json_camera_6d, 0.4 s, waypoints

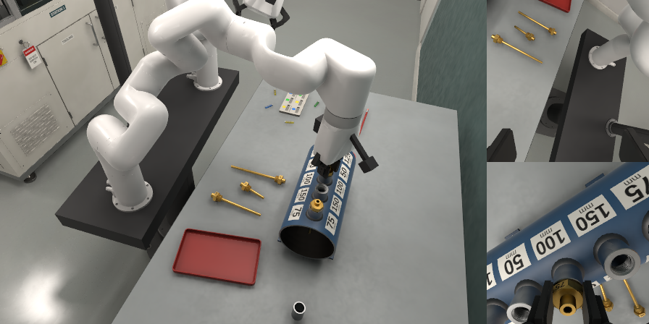R 207 7 824, 0 68 74, -80 44 -41, 26. L 24 -368 948, -37 89 27, -91 -30 -28, 89. Camera 818, 0 -68 -73
{"right": {"position": [0.207, 0.007, 0.824], "rotation": [0.602, 0.586, -0.543, -0.799, 0.445, -0.405], "gripper": 0.026}, "left": {"position": [0.024, -0.368, 0.948], "rotation": [0.166, 0.348, -0.923, -0.914, -0.298, -0.277], "gripper": 0.089}}

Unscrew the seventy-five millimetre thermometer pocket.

{"right": {"position": [0.207, 0.007, 0.823], "rotation": [0.999, 0.022, -0.024, -0.032, 0.736, -0.676], "gripper": 0.001}, "left": {"position": [0.024, -0.368, 0.948], "rotation": [0.166, 0.348, -0.923, -0.913, -0.298, -0.277], "gripper": 0.089}}
